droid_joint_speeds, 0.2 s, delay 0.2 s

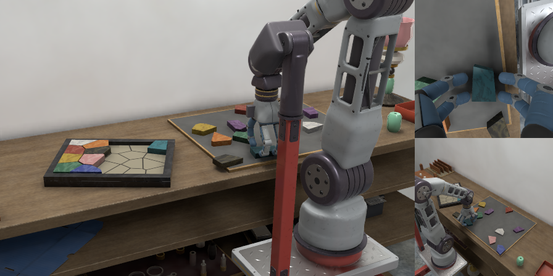R joints -8 -13 142 0 51 -162, 574 36 19, 0 -1 -100, -99 17 0, 49, tips 19 -33 132, 18 32 131, -18 32 131, -18 -32 131. Torso joints 176. Camera -587 785 620, 83 -41 -38, -44 -90 1

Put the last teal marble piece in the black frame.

[0.00, 0.00, 0.00, 0.00, 0.00, 0.00, 0.70, 0.000, 0.016, 0.002, 0.000, -0.019, 0.001, 0.000, 0.000, 0.002, 0.000, -0.001, 0.001, 0.000]
